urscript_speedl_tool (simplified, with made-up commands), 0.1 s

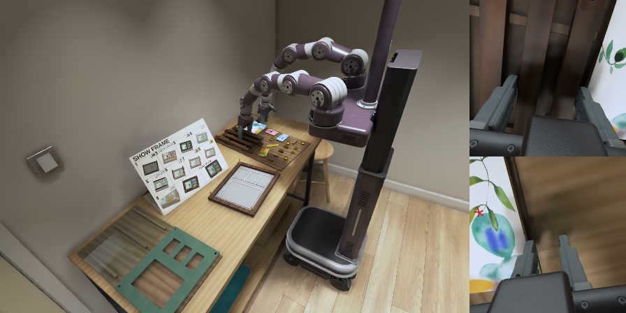R 118 835 1481, -9 99 9, 67 0 74, 29. L -13 835 1341, -10 99 8, 67 1 74, 75. Base. Camera 870, -6 60 80, 100 9 0

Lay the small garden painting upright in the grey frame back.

right: speedl(in_tool([-0.005, -0.015, -0.163, 0.00, 0.00, 0.00]), a=5)
right: rq_move(168)
left: speedl(in_tool([-0.006, -0.017, -0.164, 0.00, 0.00, 0.00]), a=5)
left: rq_move(44)
set_base([0.000, 0.000, 0.00])
